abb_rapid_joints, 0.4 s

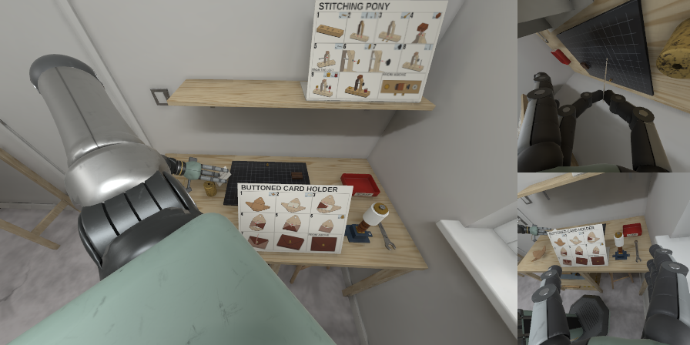R joints 51 119 -53 141 -11 31 -171, 402 -247 459, 46 76 -46, 80 -58 -16, 126, tips 0 -75 145, 23 74 147, 0 74 147, -23 74 147. L joints 0 108 -90 101 54 20 35, 316 584 169, 76 -28 -58, -10 84 -53, 0, tips 0 7 144, 23 -84 143, 0 -6 146, -23 -78 145. Torso joints 848. Base. Head 48 47. Camera 105 60 755, 46 51 -73, 74 -67 0
T_ROB_R: MoveAbsJ [50.9,119.0,-52.6,141.3,-11.2,31.3,-171.1], vmax, fine, tool0;
T_ROB_R: g_MoveTo 126.1;
T_ROB_R: Set_thumb [0.0,-75.3,145.1];
T_ROB_R: Set_index [23.0,73.6,146.7];
T_ROB_R: Set_middle [0.0,73.6,146.7];
T_ROB_R: Set_ring [-23.0,73.6,146.7];
T_ROB_L: MoveAbsJ [0.5,108.4,-89.8,101.0,54.0,20.5,35.4], vmax, fine, tool0;
T_ROB_L: g_MoveTo 0.0;
T_ROB_L: Set_thumb [0.0,7.3,144.2];
T_ROB_L: Set_index [23.0,-84.3,142.9];
T_ROB_L: Set_middle [0.0,-6.3,145.5];
T_ROB_L: Set_ring [-23.0,-78.2,145.1];
Set_torso [848.1];
Set_base [0.0,0.0,0.0];
Set_head [47.9,47.0];

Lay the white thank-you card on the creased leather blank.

T_ROB_R: MoveAbsJ [50.9,119.1,-52.5,141.3,-11.3,31.3,-171.0], vmax, fine, tool0;
T_ROB_L: MoveAbsJ [2.6,109.0,-94.0,102.2,56.2,19.5,38.6], vmax, fine, tool0;
T_ROB_L: Set_thumb [0.0,0.5,141.0];
T_ROB_L: Set_index [23.0,-88.7,139.9];
T_ROB_L: Set_middle [0.0,4.6,140.3];
Set_base [0.1,-0.1,0.0];
Set_head [47.8,47.0];
